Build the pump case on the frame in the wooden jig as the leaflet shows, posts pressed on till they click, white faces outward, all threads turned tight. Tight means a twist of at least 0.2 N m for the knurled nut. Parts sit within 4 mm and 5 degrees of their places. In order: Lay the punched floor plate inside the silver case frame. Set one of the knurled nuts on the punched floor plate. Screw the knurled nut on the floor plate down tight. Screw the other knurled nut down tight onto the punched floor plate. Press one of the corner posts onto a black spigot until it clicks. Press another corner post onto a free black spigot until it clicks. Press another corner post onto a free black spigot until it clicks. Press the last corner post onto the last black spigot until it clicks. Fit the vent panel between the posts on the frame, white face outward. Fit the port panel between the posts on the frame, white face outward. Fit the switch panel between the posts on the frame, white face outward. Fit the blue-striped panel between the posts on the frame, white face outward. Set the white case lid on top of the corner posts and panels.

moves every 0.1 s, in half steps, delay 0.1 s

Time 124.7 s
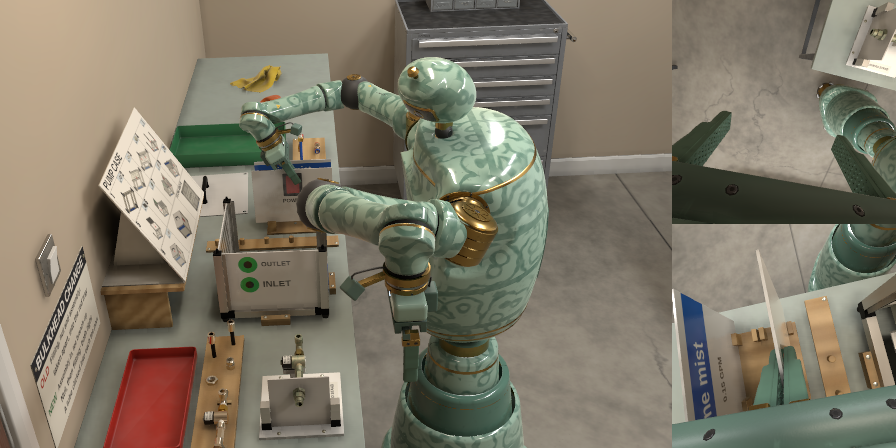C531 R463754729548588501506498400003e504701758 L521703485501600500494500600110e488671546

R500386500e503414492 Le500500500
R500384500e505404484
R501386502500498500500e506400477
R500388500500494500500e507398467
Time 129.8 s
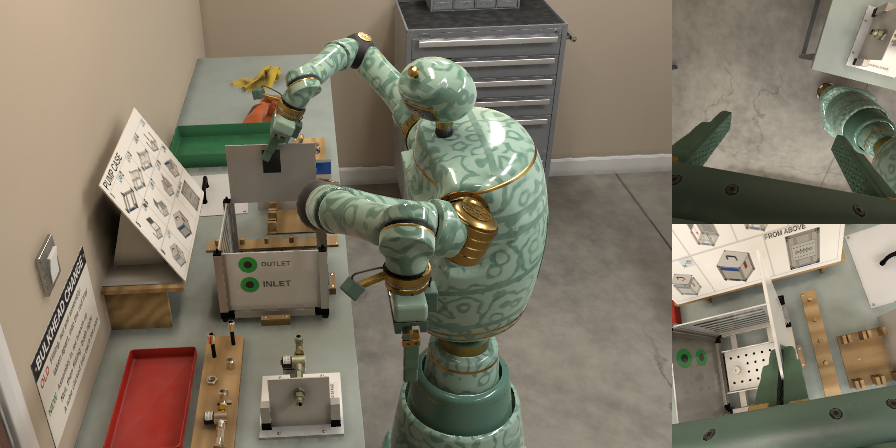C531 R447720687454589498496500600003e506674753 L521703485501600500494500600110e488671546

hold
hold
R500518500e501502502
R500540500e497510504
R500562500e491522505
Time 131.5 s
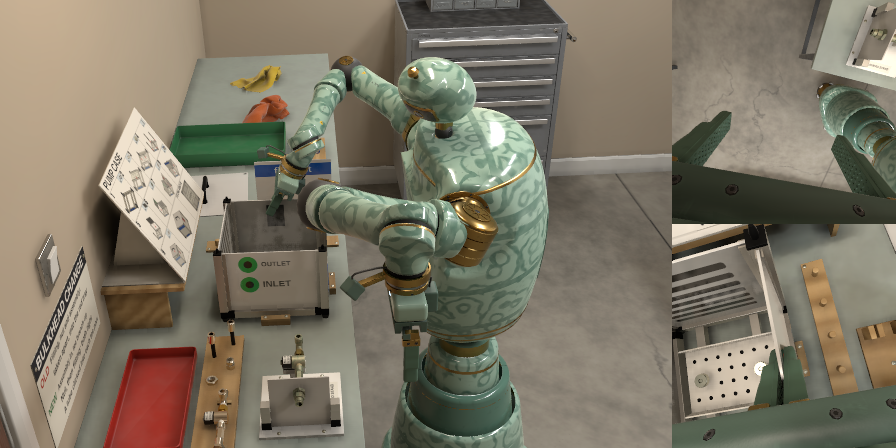C531 R447759687454589498496500600003e498690753 L521703485501600500494500600110e488671546

R502496499500500500527
hold
R503494501
R505492502
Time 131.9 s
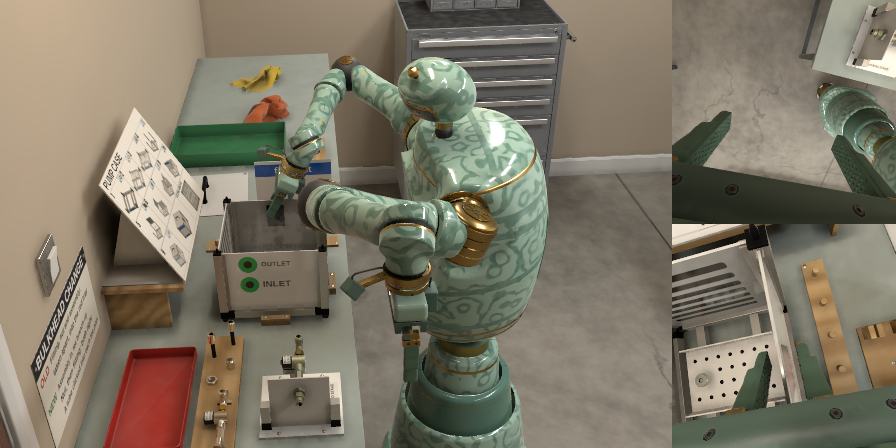C531 R447759687454589498496500600030e498689753 L521703485501600500494500600110e488671546

R512478501e510488506
R522462502e517476507
R530442505
R533432515499500498503
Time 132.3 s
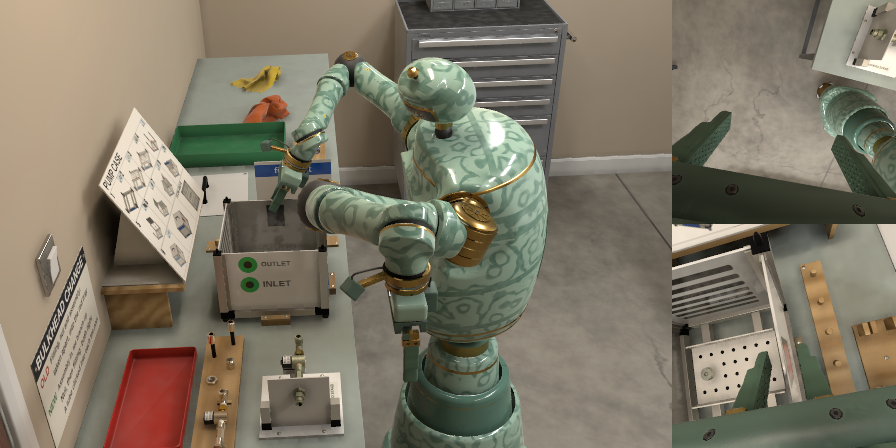C531 R451751687454589498496500600030e502686754 L521703485501600500494500600110e488671546

R521448545500500491500
R504470577501500484500
R489492599500500479500
R481504605502498478500
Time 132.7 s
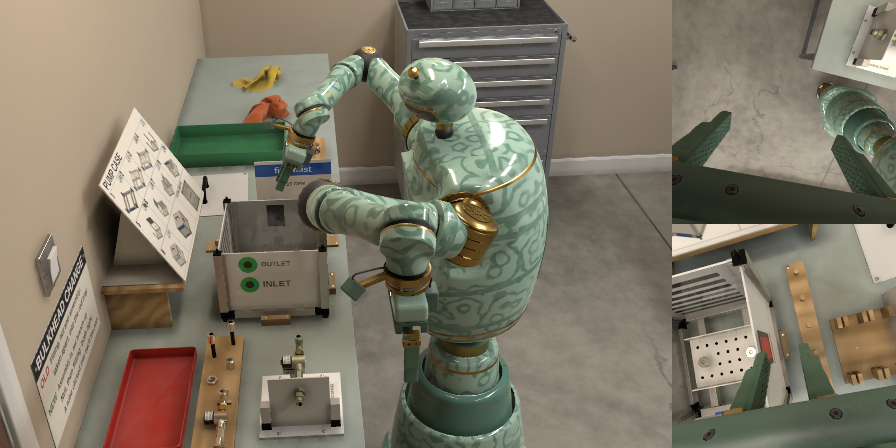C531 R452744701462593498496501600033e514688762 L521703485501600500494500600110e488671546

R479508606503498480500
R479508606503500480500e527512513
R479508606502500478500e515508508
R479508606502500478500e507510505
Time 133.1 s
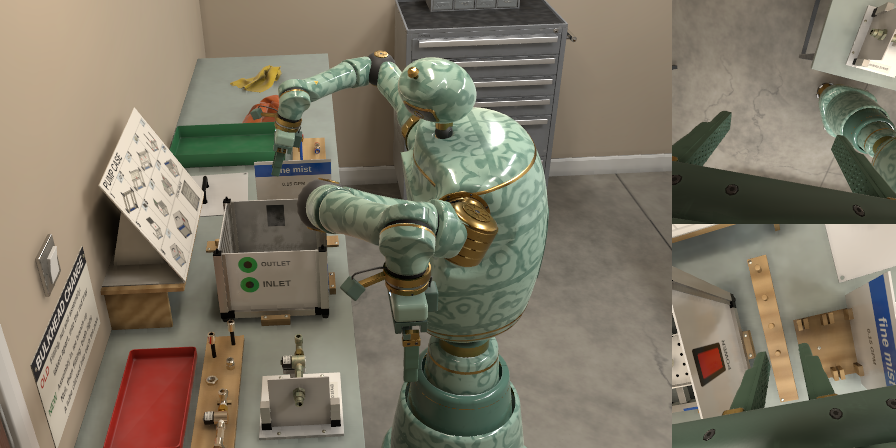C531 R448745723477597498495501600033e521692766 L521703485501600500494500600110e488671546

R479510606503500480500
R478510609503500480500
R479508606503500480500
R481506598503500480500
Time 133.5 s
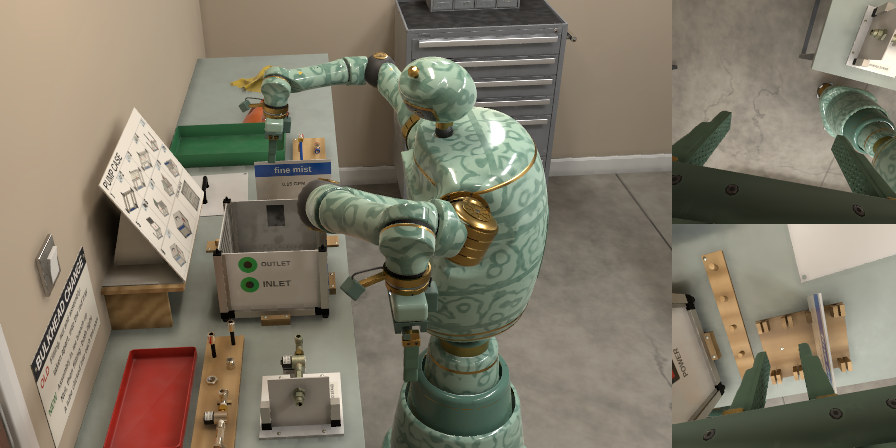C531 R444747746491600498494502600033e519692765 L521703485501600500494500600110e488671546

R485504578503500485500
R489502556503500489500
R493500531
hold
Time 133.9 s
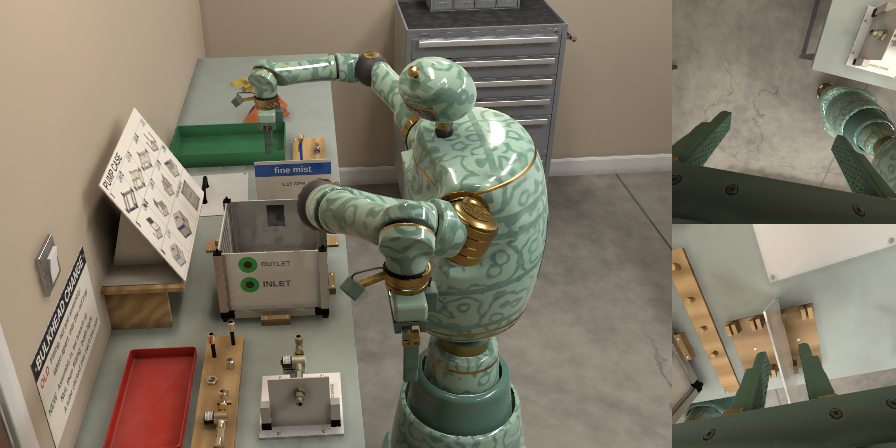C531 R441748758500600499494501600033e514691763 L521703485501600500494500600110e488671546

hold
hold
hold
R522508495502500499500
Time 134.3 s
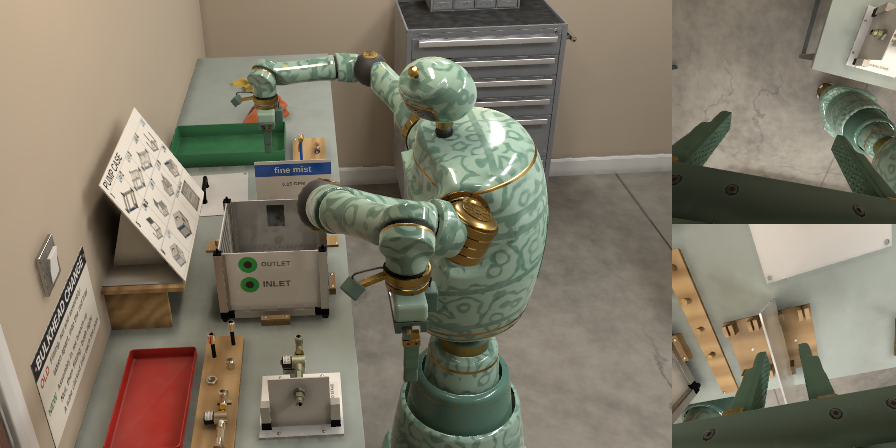C531 R441748758500600500494500600033e514691763 L521703485501600500494500600110e488671546

R545516490
R567528485504500500500
R573536484
R559546487502502499500
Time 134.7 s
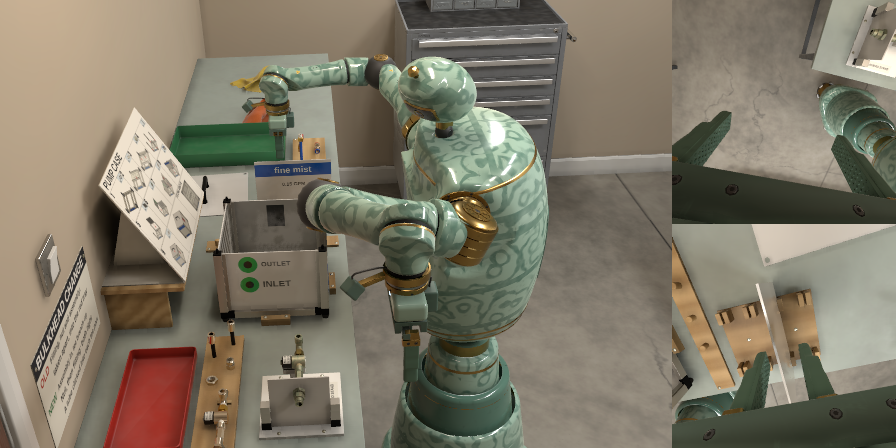C531 R453754755500600502494498600033e525696768 L521703485501600500494500600110e488671546

R535552493502502499500
R514554497
R504548500
R503528501
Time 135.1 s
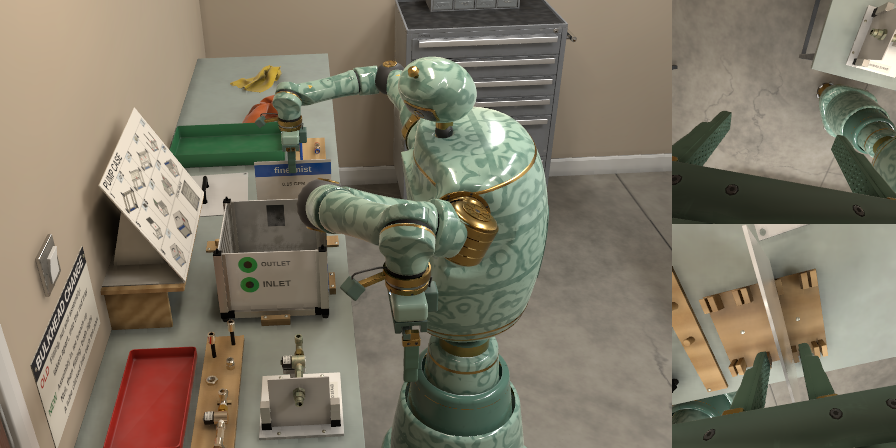C531 R458764755500600503495497600033e528700769 L521703485501600500494500600110e488671546

R503510501
hold
hold
R500498500500500500467
hold
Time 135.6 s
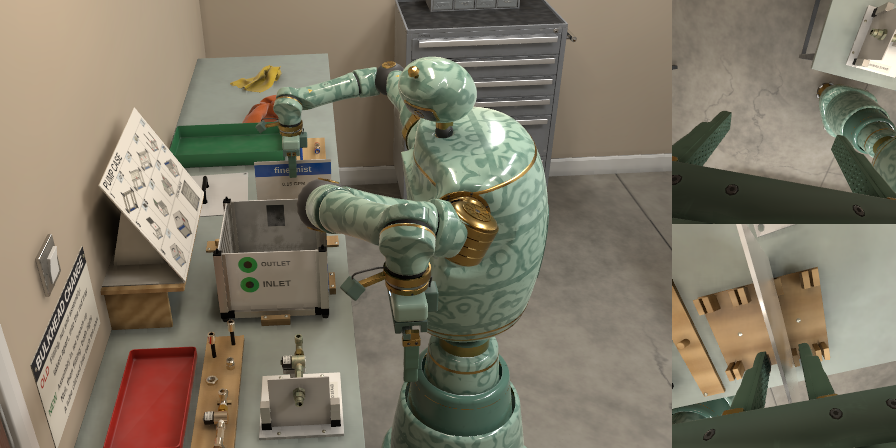C531 R458766755500600503495497600033e528700769 L521703485501600500494500600110e488671546

hold
hold
hold
hold
R500476500
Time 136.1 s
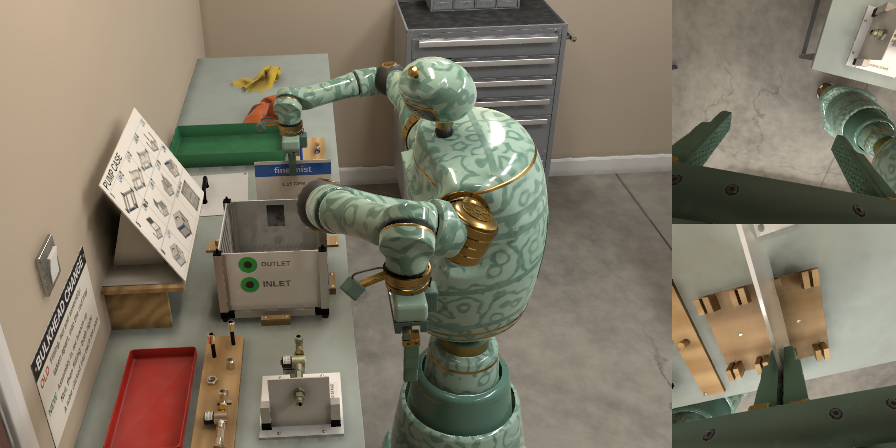C531 R458766755500600503495497600003e528700769 L521703485501600500494500600110e488671546

R501450497
R501420497
R501398497
R501386497
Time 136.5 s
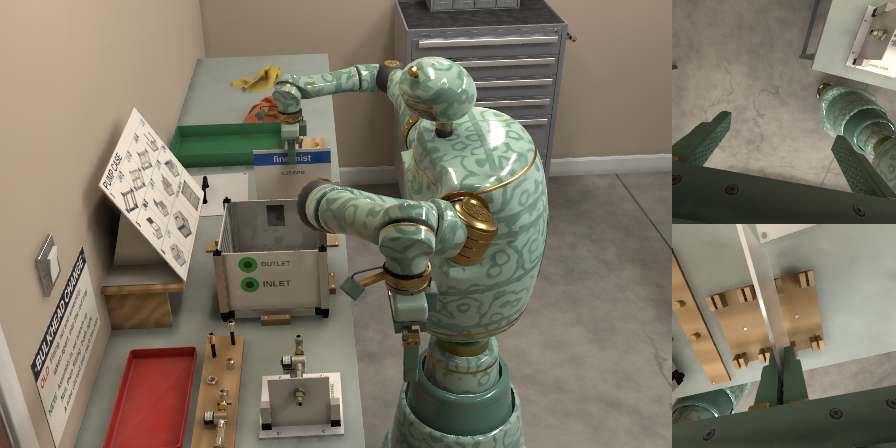C531 R458751754500600503495497600003e529699769 L521703485501600500494500600110e488671546

R501384497
R502382495
R502382495
R502384487500496500500
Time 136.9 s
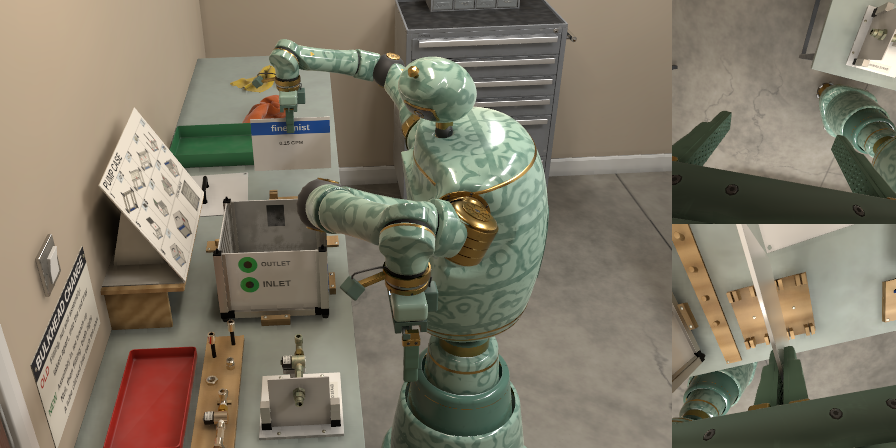C531 R458726753500600503495497600003e526692767 L521703485501600500494500600110e488671546

R506390477500490500500
R514418445500474500500
R524450413500460500500
R527478393500450500500
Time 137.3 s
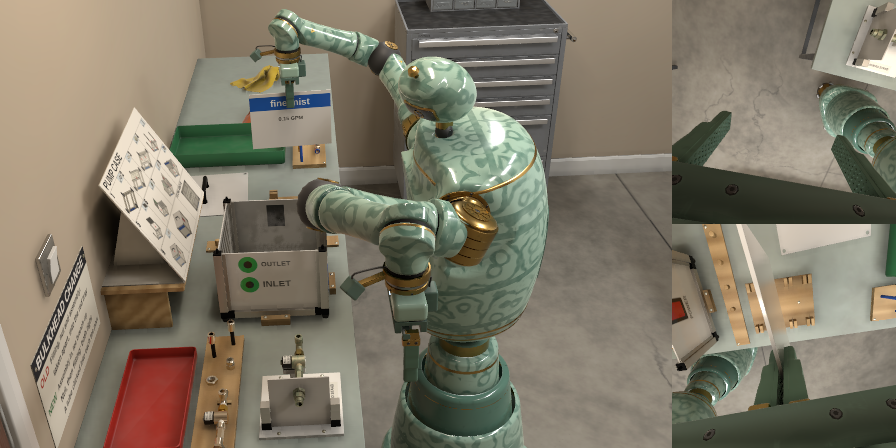C531 R460709743500600503478497597003e523683765 L521703485501600500494500600110e488671546

R529492388499446498500
R530498385499446498500
R530498385497446499500
R531500387497446499500
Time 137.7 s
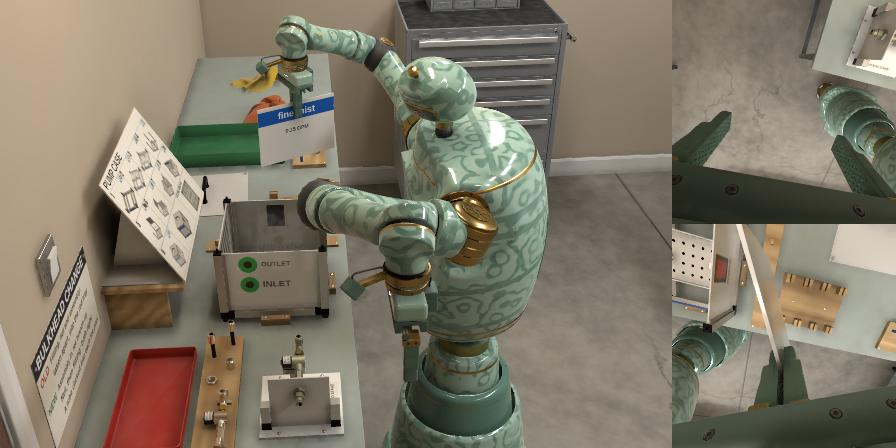C531 R466708719499600503442497582003e518680762 L521703485501600500494500600110e488671546

R531500387497446499500
R530500385497446499500e455468462
R530500385499446498500e450468456
R530498385499446498500e443470448
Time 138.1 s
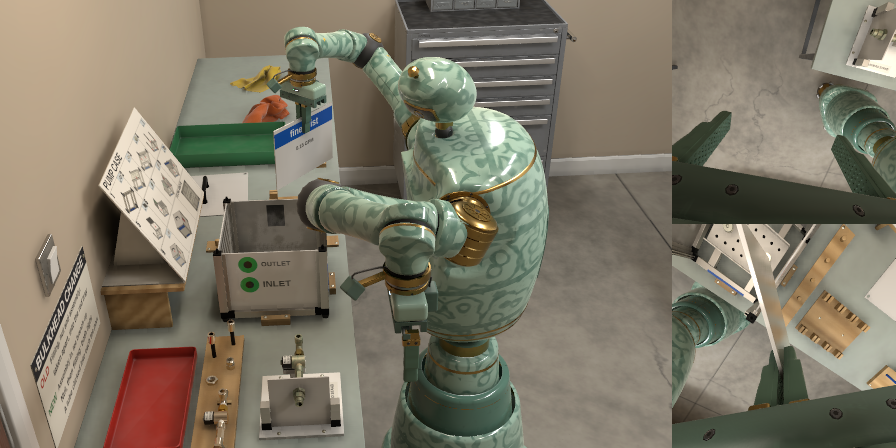C531 R472708695499600502416498554003e508674754 L521703485501600500494500600110e488671546

R530500385497446499500e440474441
R530500385497446499500
R531500387499446498500
R527506397499452498500
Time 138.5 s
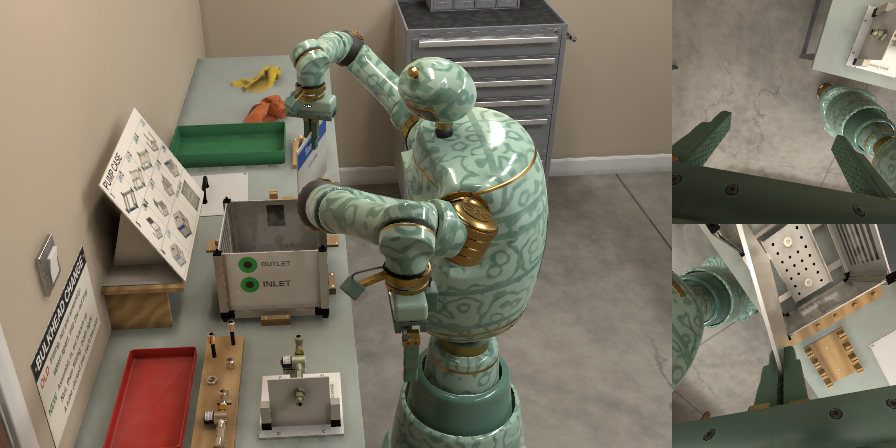C531 R478708672499600501401499517003e496668740 L521703485501600500494500600110e488671546

R524514413497460499500
R515528442497474499500
R507538471497486499500
R503528489
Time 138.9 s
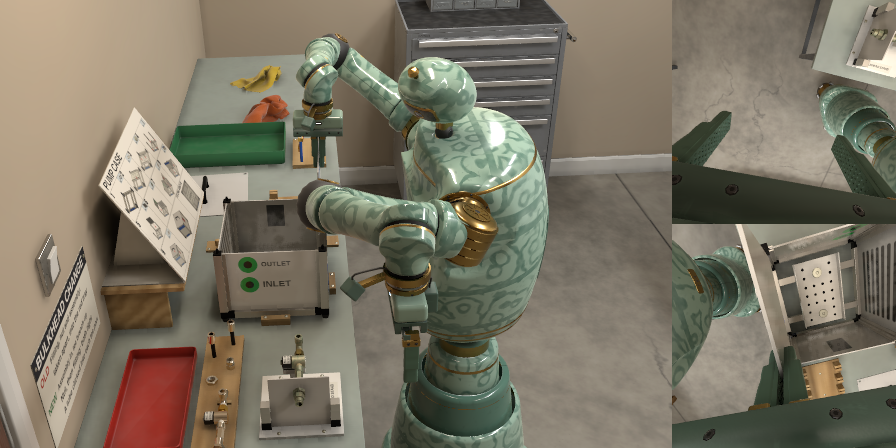C531 R481713659500600501400500497003e488668730 L521703485501600500494500600110e488671546

hold
R502498499500500500500
hold
R500500500
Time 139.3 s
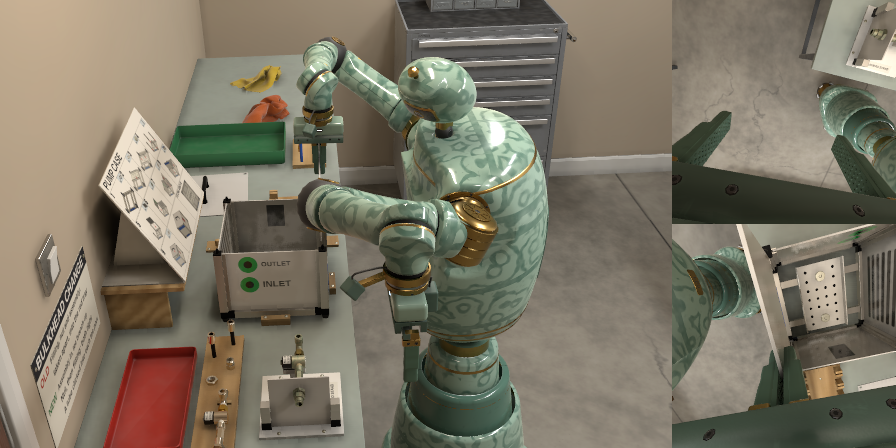C531 R482715658500600500400500496003e487669730 L521703485501600500494500600110e488671546

R500504500
R503508501499500498500
R504510500
R502510499
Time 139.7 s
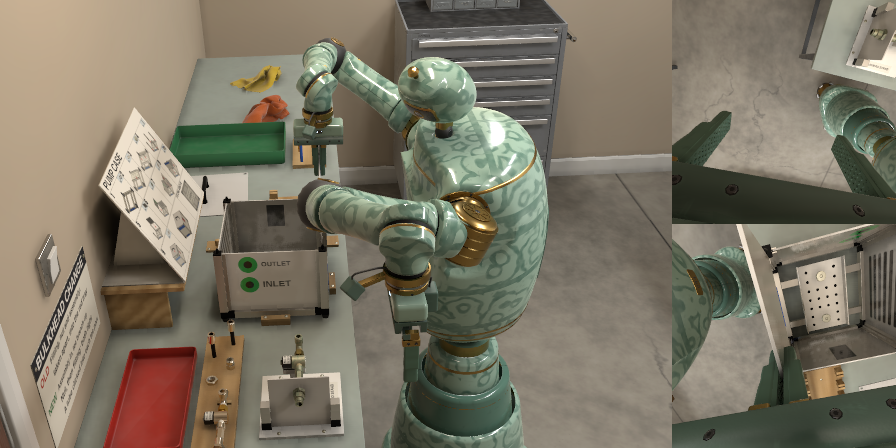C531 R482716658501600500400501496003e487670730 L521703485501600500494500600110e488671546

R502510499502498499500
R502510499
R502510499
R500510500
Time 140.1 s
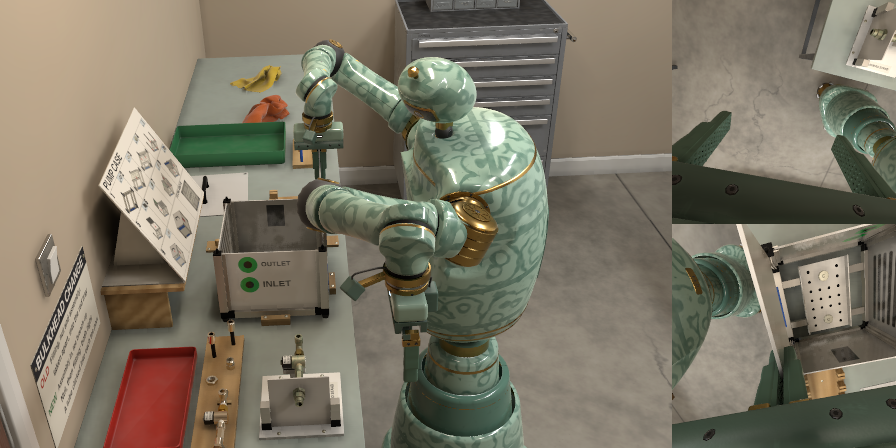C531 R482719658501600501400501495003e486671730 L521703485501600500494500600110e488671546

R501510502
R501510502
hold
hold
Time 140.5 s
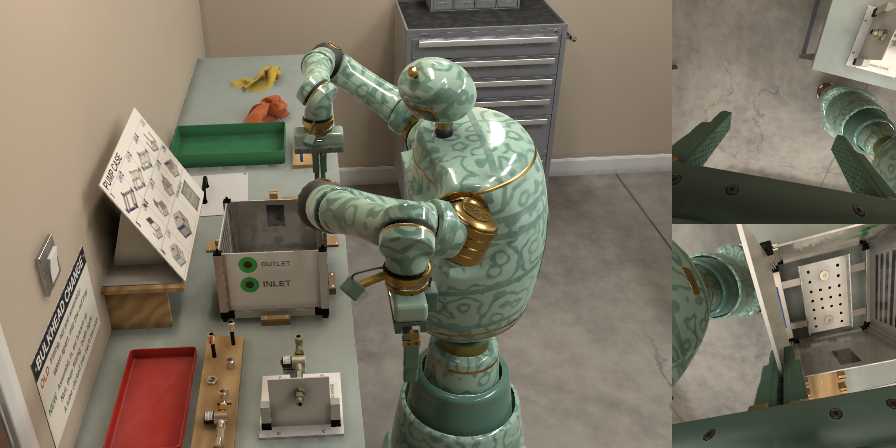C531 R482721658501600501400501495003e486672730 L521703485501600500494500600110e488671546

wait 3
R502500499
hold
hold
R503498501
hold
R503500501
R502518499499500498500
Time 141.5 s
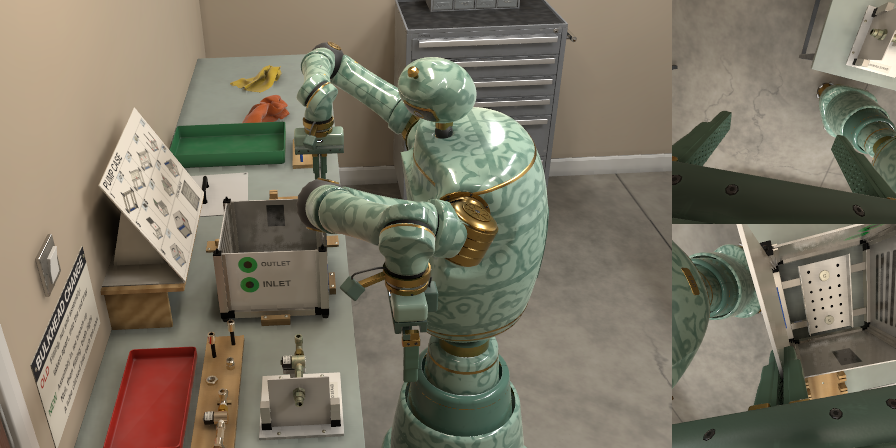C531 R482721658501600501400501495003e486672730 L521703485501600500494500600110e488671546

R502540499
R501560502
R500574500
R502580499
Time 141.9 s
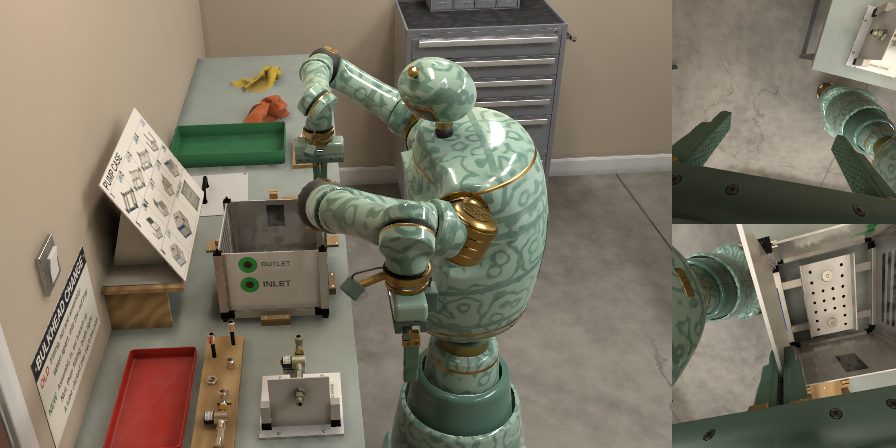C531 R482731658501600500400501496003e483679731 L521703485501600500494500600110e488671546

R502580499
R502580499
R502576499
R502564499
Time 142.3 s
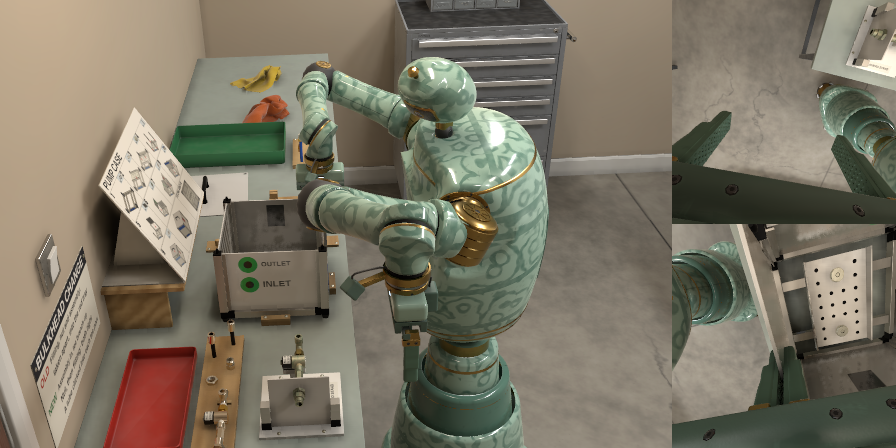C531 R482749658501600500400501496003e480689730 L521703485501600500494500600110e488671546

R502548499
R502534499
R502524499
R502514499
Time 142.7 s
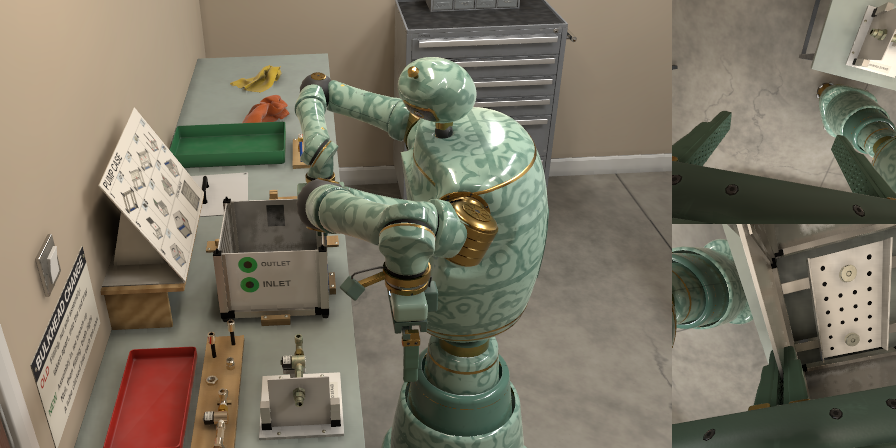C531 R482758658501600500400501496003e479694730 L521703485501600500494500600110e488671546

hold
hold
R500500500500500500527
R500498500
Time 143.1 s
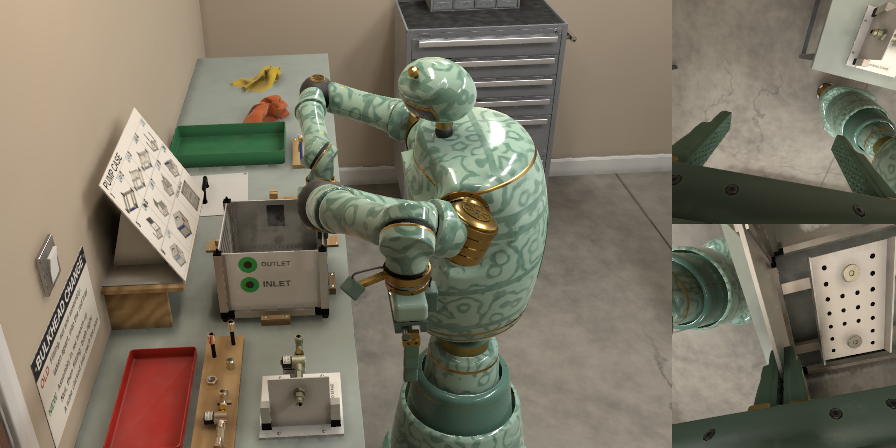C531 R482759658501600500400501496004e479694730 L521703485501600500494500600110e488671546

R500494500
R500490500
R500478500
R502460499
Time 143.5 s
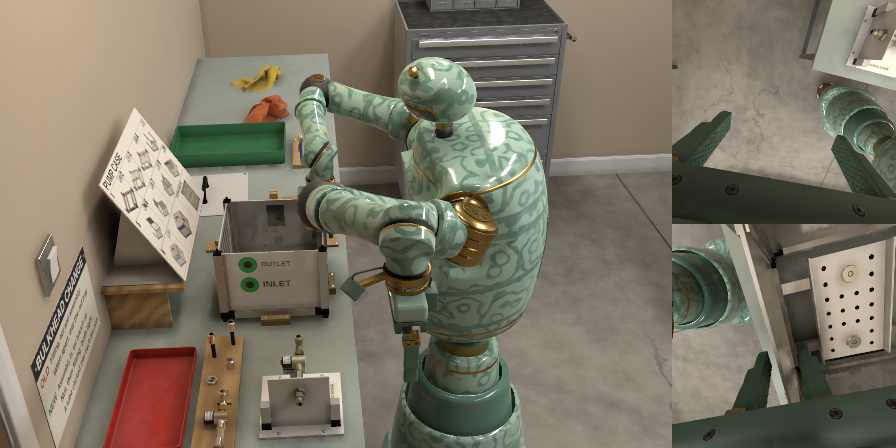C531 R482758658501600500400501496030e479693730 L521703485501600500494500600110e488671546

R502438499
R500418500
R501408502
R503410501502500499526
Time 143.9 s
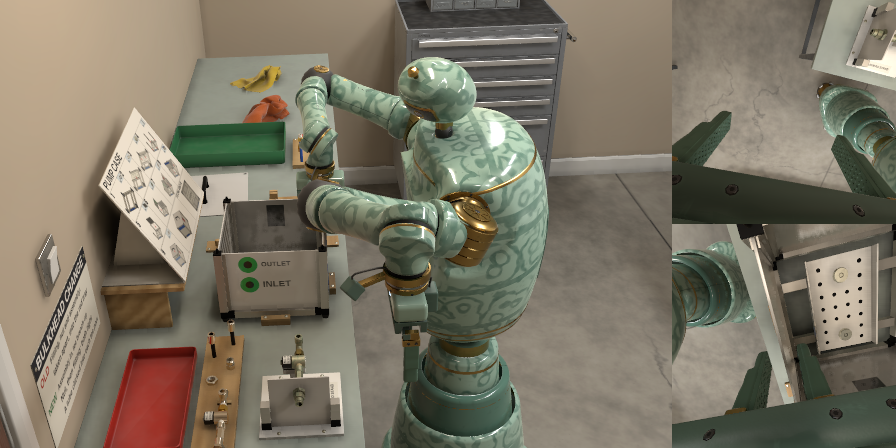C531 R482744658501600500400501496030e481684731 L521703485501600500494500600110e488671546

R502426499501500502500
R502444499
R501468502
hold
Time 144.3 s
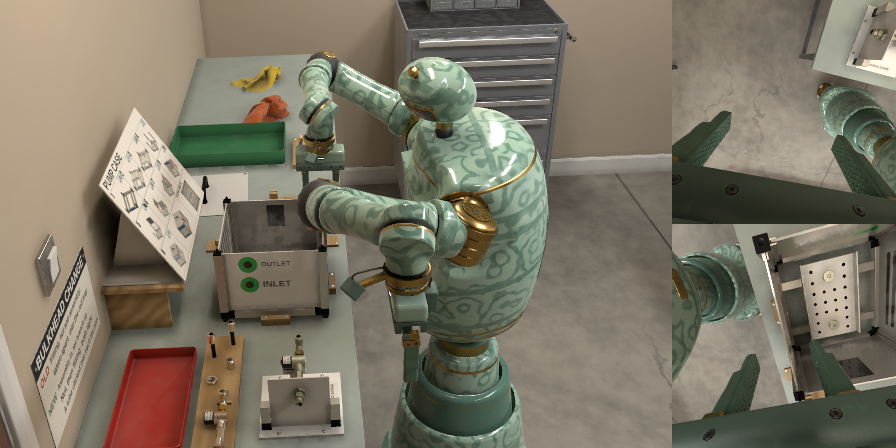C531 R482730658500600500400500496056e484677730 L521703485501600500494500600110e488671546

hold
hold
R502500499
hold
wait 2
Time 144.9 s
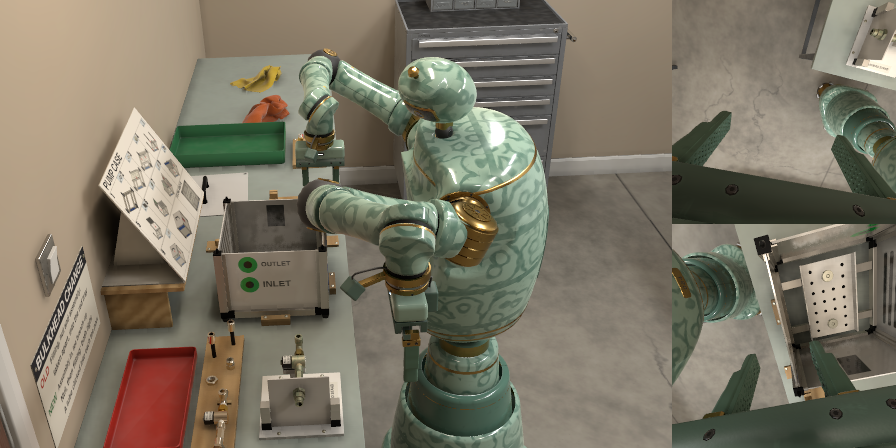C531 R482729658500600500400500496056e484677730 L521703485501600500494500600110e488671546

B499499501
B498495506
B495488512
B493482519
B490476525
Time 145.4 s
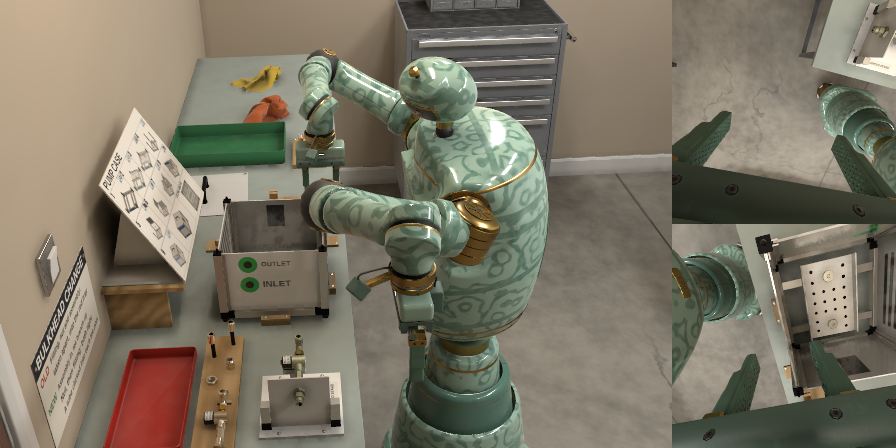C531 R482729659500600501400500493056e482677732 L526703487501600500491500600110e492671548

B488470531
B486465537
B485461542
B483457545
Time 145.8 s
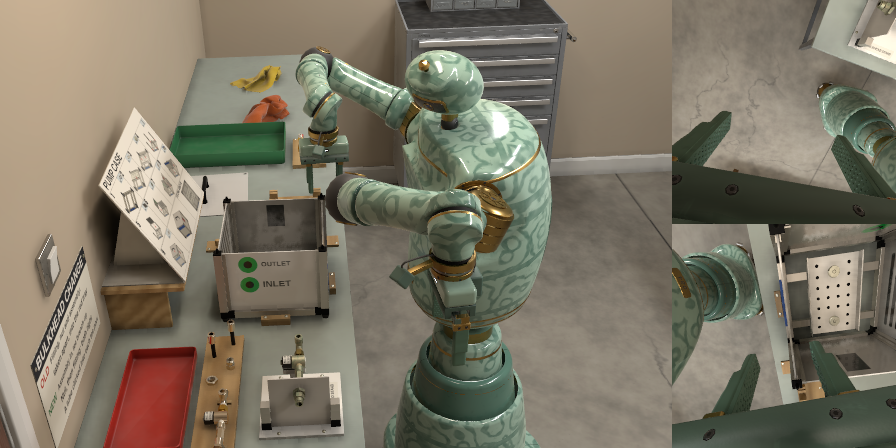C531 R485729664500600500401500484056e477677737 L544703497501600500482500598110e506671555

B482453549
B481450552
B481449554
B481448555
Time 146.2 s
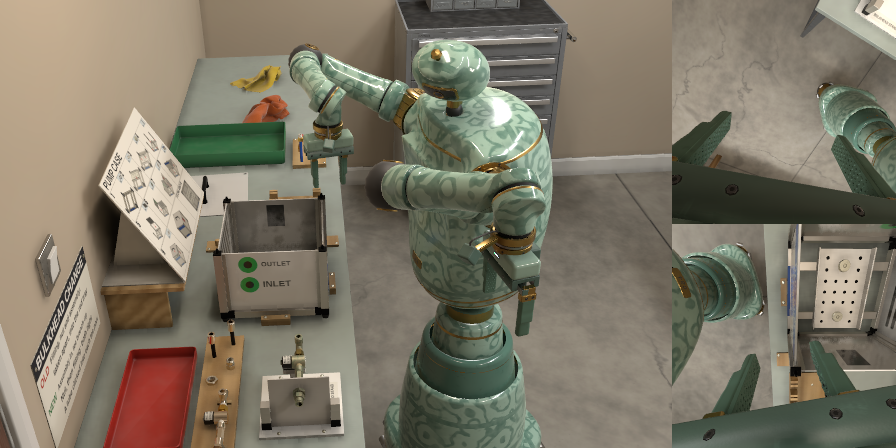C531 R487729672500600500405500469056e468677743 L571703516501600500468500595110e525671568

B480447555
B480447555
B481449553
B482451551
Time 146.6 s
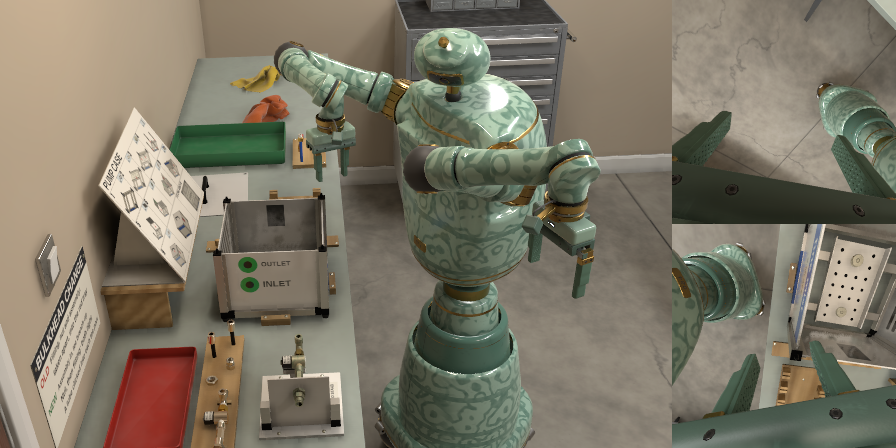C531 R488729682500600500411500454056e458677749 L596703541501600500453500588110e542671585

B482454548
B484458544
B485461541
B487466536
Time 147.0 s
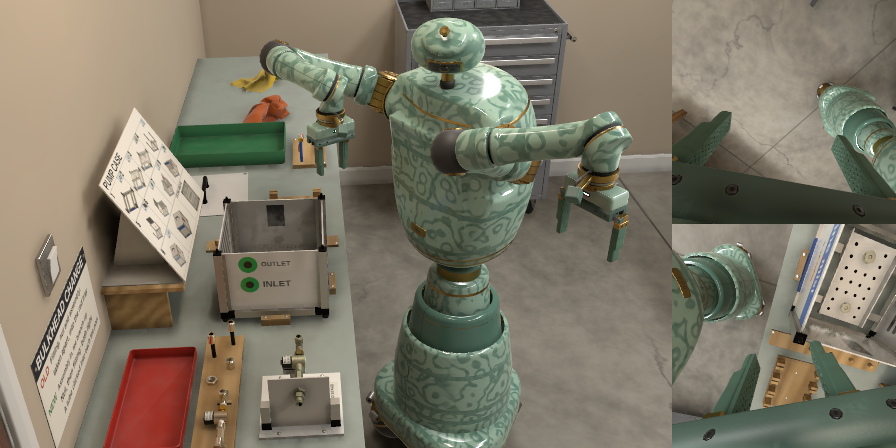C531 R488729690500600500418500443056e449677752 L614703566501600500441500581110e554671601

B488472530
B491478523
B493483518
B496489511
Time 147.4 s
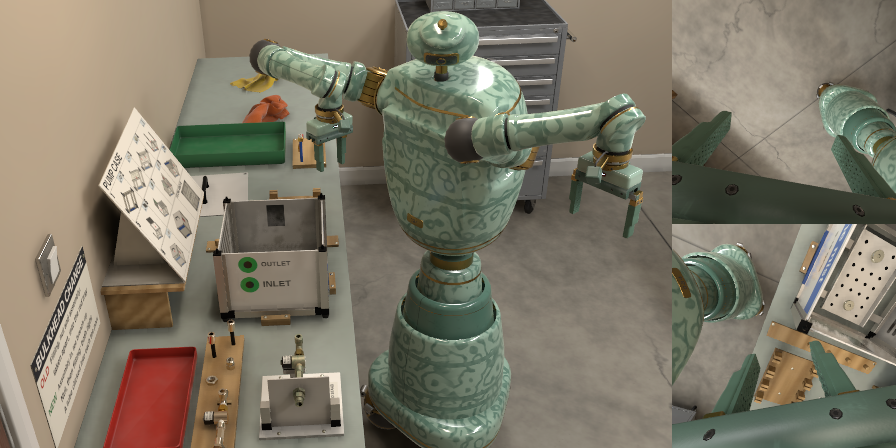C531 R487729695500600500423500436056e444677753 L623703581501600500434500576110e560671610

hold
hold
hold
hold
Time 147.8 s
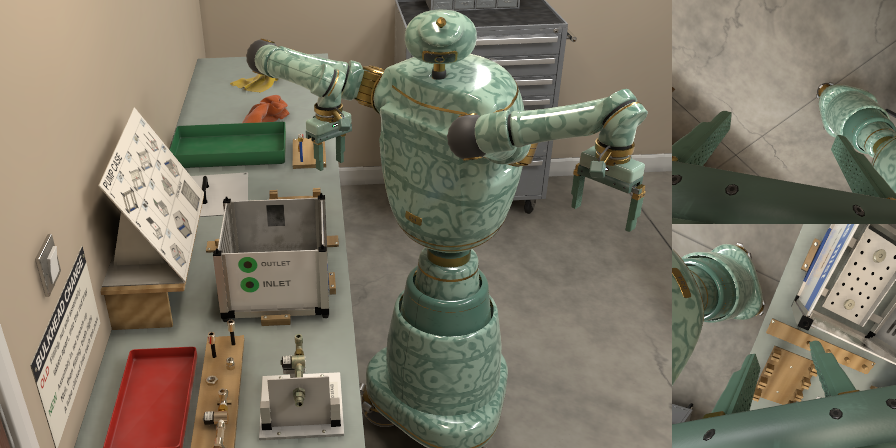C531 R487729695500600500424500435056e443677753 L624703584501600500434500575110e560671611

hold
hold
hold
hold
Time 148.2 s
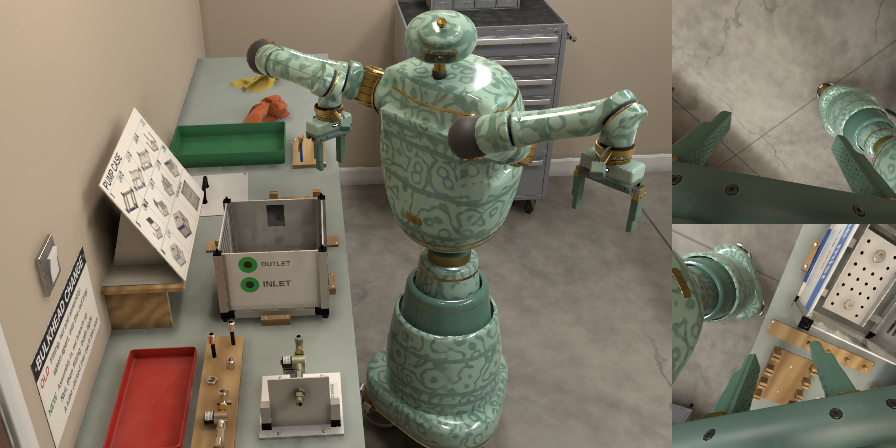C531 R487729695500600500424500435056e443677753 L624703584501600500434500575110e560671611

R485506515500502500500
R466516529500506500500
R445528547500510500500
R431534559500512500500
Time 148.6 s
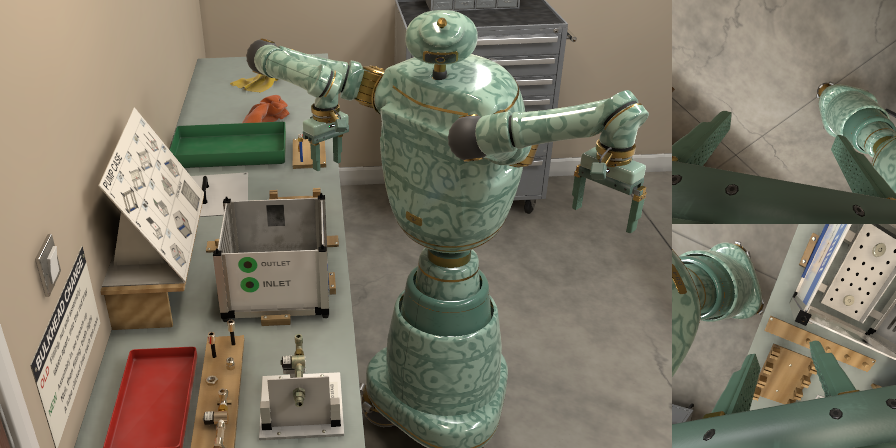C531 R482732699500600500422500437056e442680762 L624703584501600500434500575110e560671611

R424538567500514500500
R423538568500514500500
R421538569501514502500
R421540569501514502500
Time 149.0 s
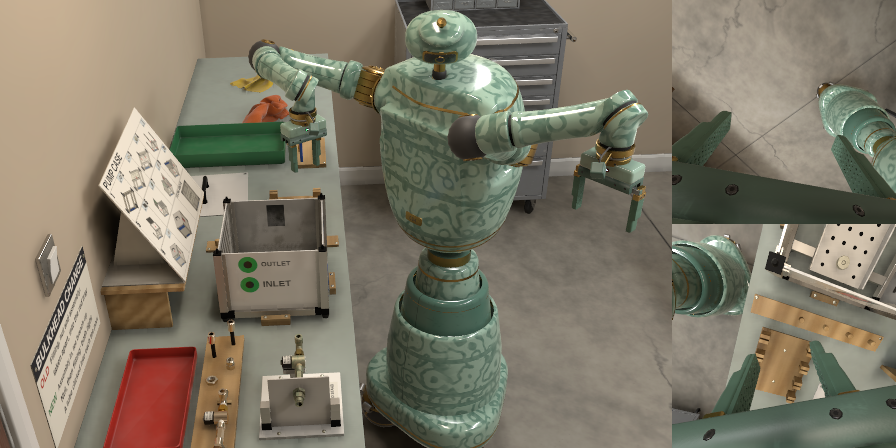C531 R466740713501600500416501445056e443688784 L624703584501600500434500575110e560671611

R418540568501514502500
R418540568501514502500
R418540568501514502500
R419540570501514502500
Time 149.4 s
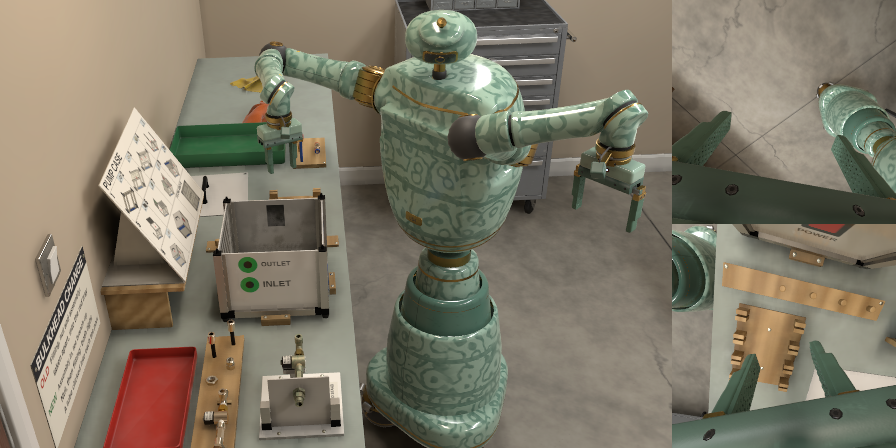C531 R449748727501600500411500454056e449696802 L624703584501600500434500575110e560671611

R418538568501514502500
R416540569501514502500
R416540569501514502500
R418540568501514502500
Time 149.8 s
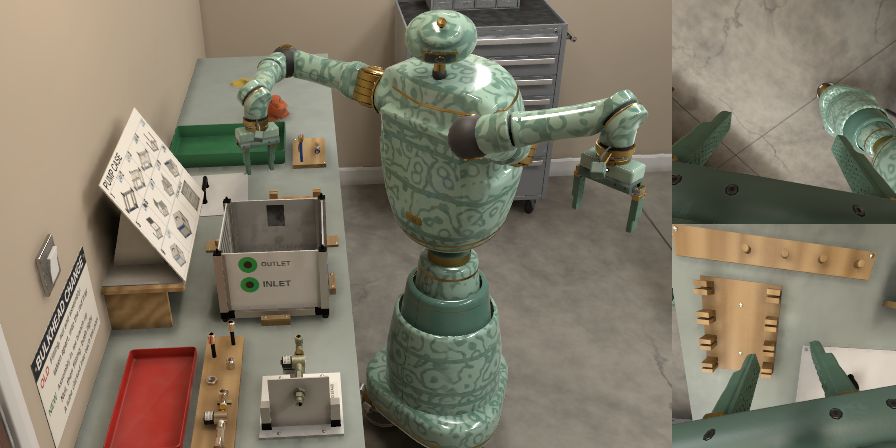C531 R432757742501600500407500463056e455702812 L624703584501600500434500575110e560671611

R418540568501514502500
R416540569501514502500
R418538568500514500500
R418538568500514500500
